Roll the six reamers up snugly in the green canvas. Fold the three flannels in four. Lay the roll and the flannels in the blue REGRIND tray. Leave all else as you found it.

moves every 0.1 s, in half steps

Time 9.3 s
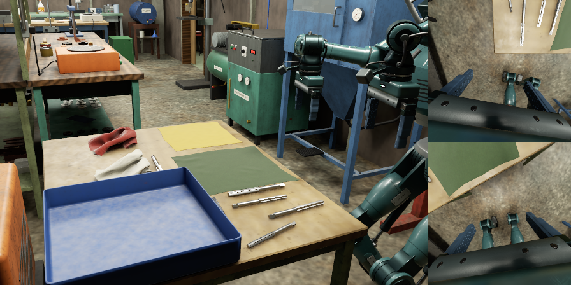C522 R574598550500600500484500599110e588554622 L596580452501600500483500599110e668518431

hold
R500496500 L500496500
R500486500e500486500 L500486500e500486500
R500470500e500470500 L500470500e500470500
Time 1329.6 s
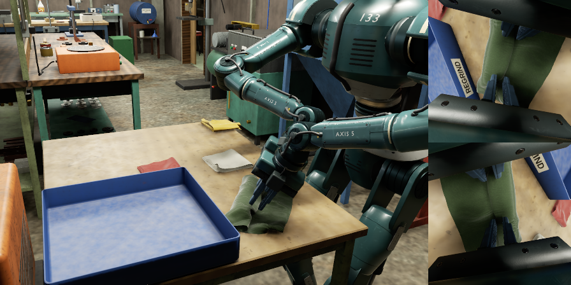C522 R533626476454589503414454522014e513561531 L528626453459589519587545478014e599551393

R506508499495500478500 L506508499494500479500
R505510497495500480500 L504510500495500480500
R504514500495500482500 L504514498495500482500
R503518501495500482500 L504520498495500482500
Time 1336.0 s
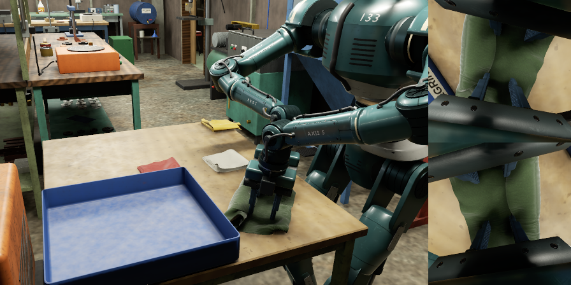C522 R537632475486599494404488524041e510566543 L532632452490599511596512476042e587550399

R509510500500500496500 L511510495
R509510500
R507510501501500497500 L509510496498500496500
hold
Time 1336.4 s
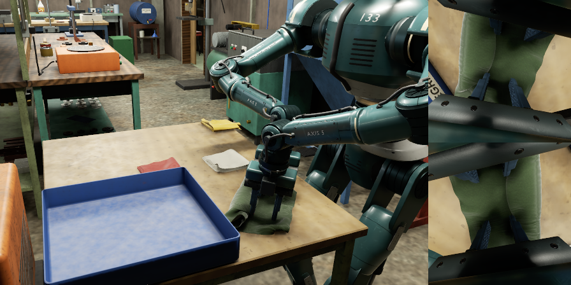C522 R538632475488599494404490524041e510566543 L533632451492599511596510476042e587550399

hold
L505510497
hold
hold
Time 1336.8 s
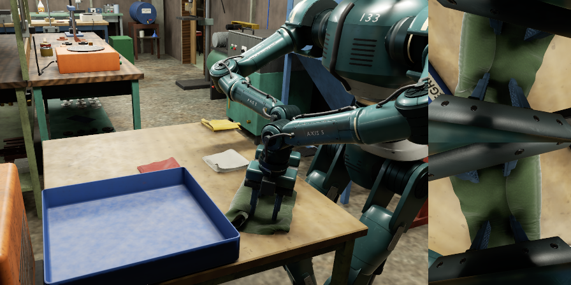C522 R538632475488599494404490524041e510566543 L533632451492599510596510476042e587550399

hold
hold
hold
hold
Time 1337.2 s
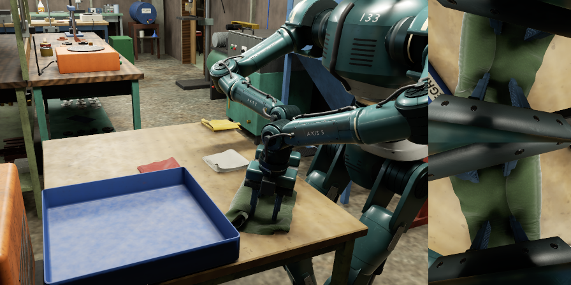C522 R538632475488599494404490524041e510567543 L533632451492599510596510476042e587550399

hold
hold
hold
hold
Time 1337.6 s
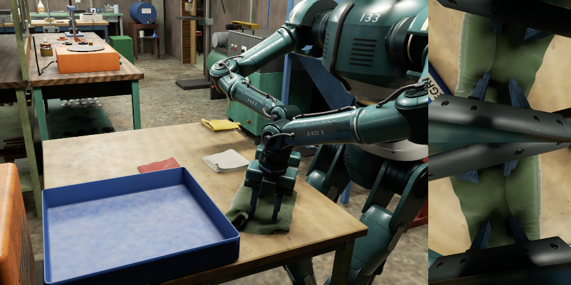C522 R538632475488599494404490524041e510567543 L533632451492599510596510476042e587550399

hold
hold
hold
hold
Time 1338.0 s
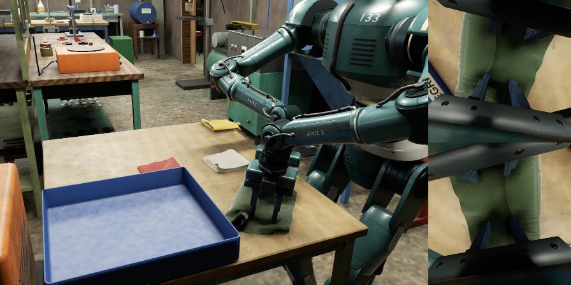C522 R538632475488599494404490524041e510567543 L533632451492599510596510476042e587550399

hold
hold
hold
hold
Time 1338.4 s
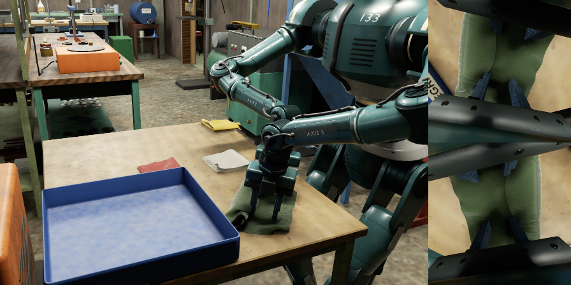C522 R538632475488599494404490524041e510567543 L533632451492599510596510476042e587550399

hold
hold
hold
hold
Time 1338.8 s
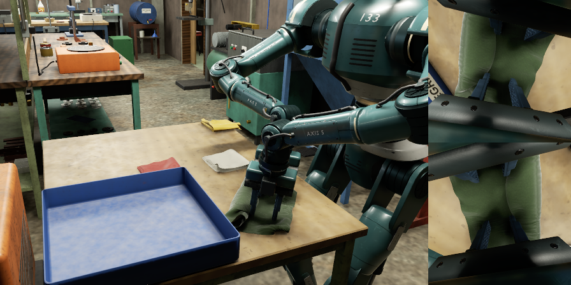C522 R538632475488599494404490524041e510567543 L533632451492599510596510476042e587550399

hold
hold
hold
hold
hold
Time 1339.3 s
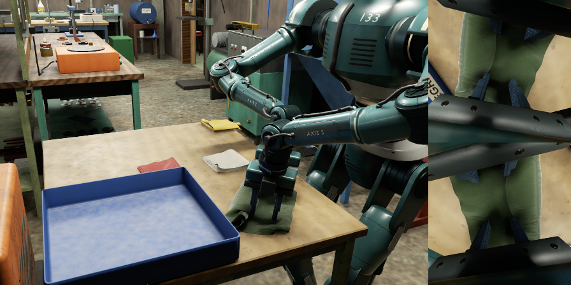C522 R538632475488599494404490524041e510567543 L533632451492599510596510476042e587550399

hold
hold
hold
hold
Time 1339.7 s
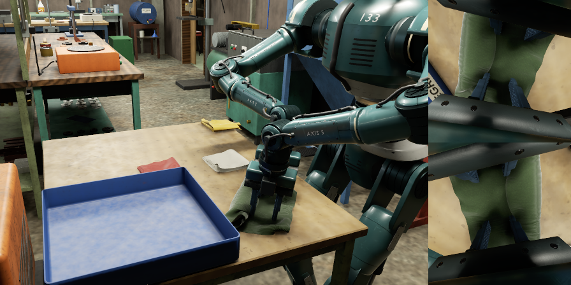C522 R538632475488599494404490524041e510567543 L533632451492599510596510476042e587550399

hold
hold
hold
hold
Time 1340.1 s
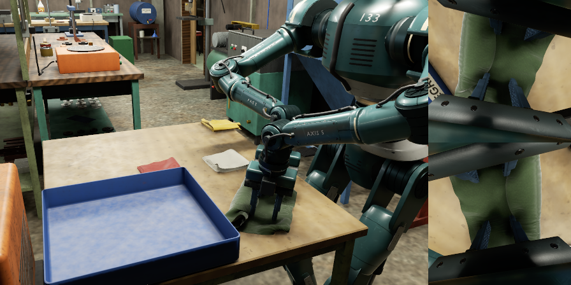C522 R538632475488599494404490524041e510567543 L533632451492599510596510476042e587550399

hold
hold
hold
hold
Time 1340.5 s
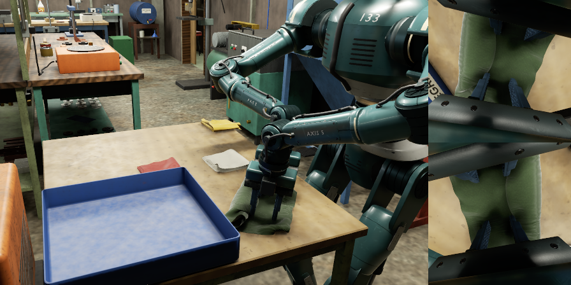C522 R538632475488599494404490524041e510567543 L533632451492599510596510476042e587550399

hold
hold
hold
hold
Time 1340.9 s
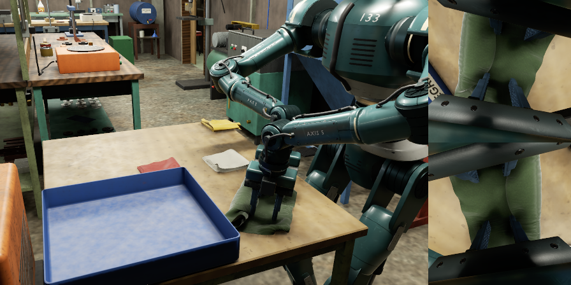C522 R538632475488599494404490524041e510567543 L533632451492599510596510476042e587550399

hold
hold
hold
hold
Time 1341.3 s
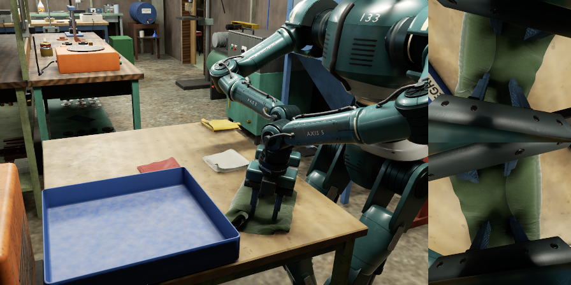C522 R538632475488599494404490524041e510567543 L533632451492599510596510476042e587550399

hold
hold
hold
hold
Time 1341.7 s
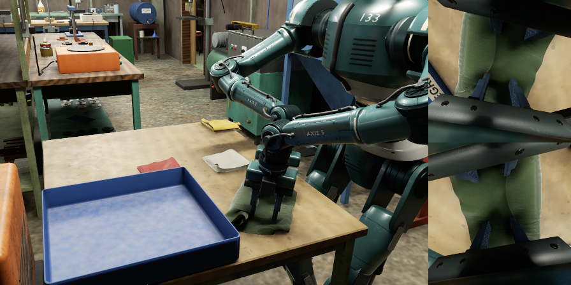C522 R538632475488599494404490524041e510567543 L533632451492599510596510476042e587550399

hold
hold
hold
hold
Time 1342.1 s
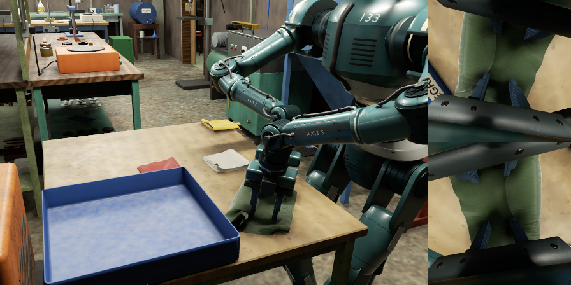C522 R538632475488599494404490524041e510567543 L533632451492599510596510476042e587550399

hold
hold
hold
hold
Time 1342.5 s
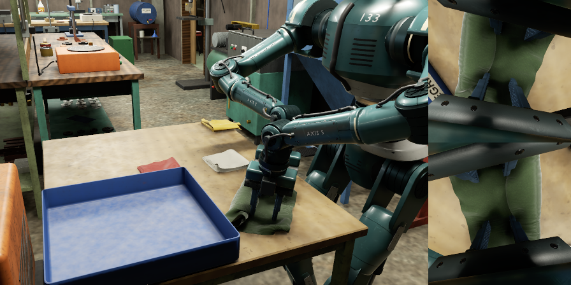C522 R538632475488599494404490524041e510567543 L533632451492599510596510476042e587550399

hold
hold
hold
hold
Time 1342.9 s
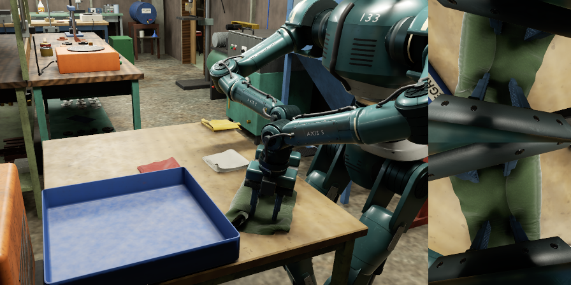C522 R538632475488599494404490524041e510567543 L533632451492599510596510476042e587550399

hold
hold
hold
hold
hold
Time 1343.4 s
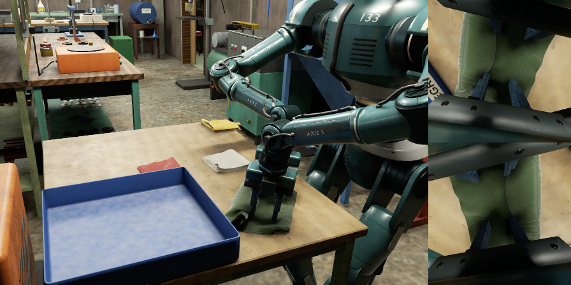C522 R538632475488599494404490524041e510567543 L533632451492599510596510476042e587550399

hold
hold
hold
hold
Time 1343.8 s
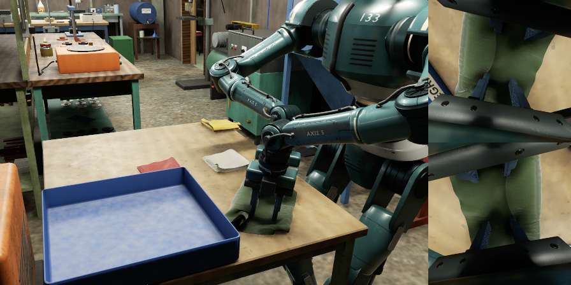C522 R538632475488599494404490524041e510567543 L533632451492599510596510476042e587550399

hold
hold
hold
R504508500502500499515 L505510497501498497515
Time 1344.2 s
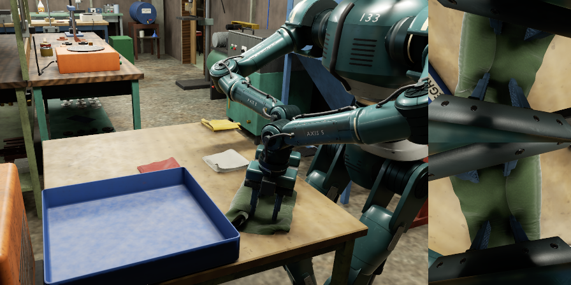C522 R538632475488599494404490524041e510567543 L533632451492599510596510476042e587550399

L508510498
R506510499501500497500 L510510497
R506510499 L509512496498500496500
R509510500501500497500 L507510496
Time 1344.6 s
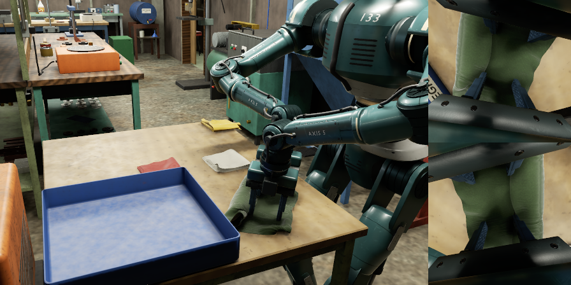C522 R539632474489599494404490524055e510567543 L534632451493599510597509476056e587550399

R509510500 L511510495
R511510499500500496500 L511510495501500497500
R511510499 L511510495
R509510500 L509510496
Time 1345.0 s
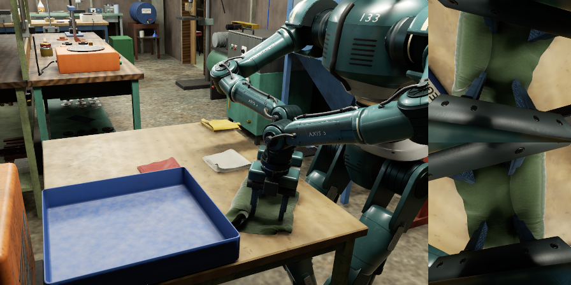C522 R540632474490599494403492525055e511567542 L535632451494599511597508476056e588549398

hold
hold
R504508500
hold
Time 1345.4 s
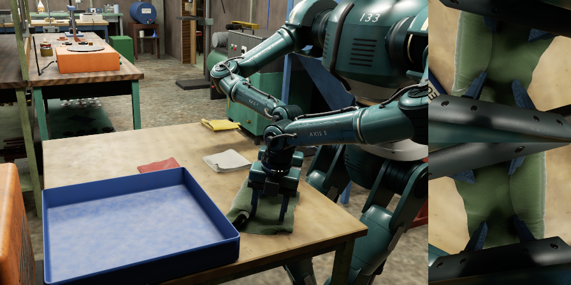C522 R540632474490599494403492525055e511567542 L535632451495599511597508476056e588549398

hold
hold
hold
R504508500500498500516 L505510497499500498515
